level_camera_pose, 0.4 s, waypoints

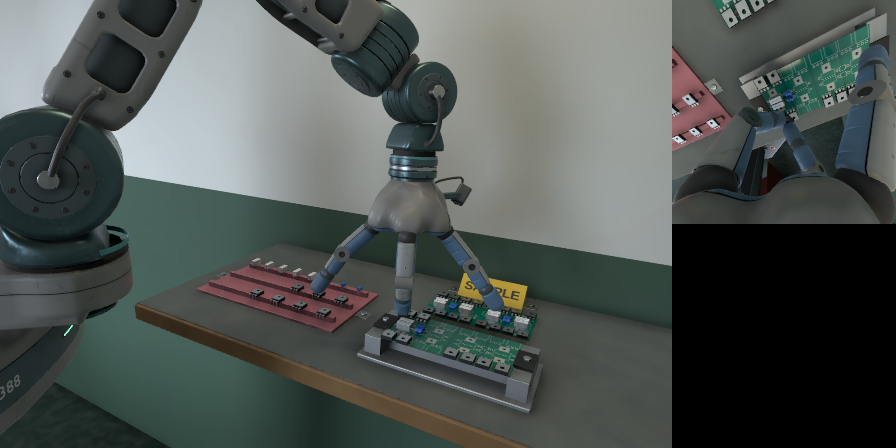R 96 257 565, -1 100 -7, -18 -7 -98, 2, tips 0 -10 157, 115 0 145, 0 11 157, -114 0 146. Base. Camera 341, 1 27 96, 100 -3 0
R524564391499600493482493402002t500500500i500500500m500500500r500500500 B500500500

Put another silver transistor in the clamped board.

R532567382497600494450493413000t500503499m500497498
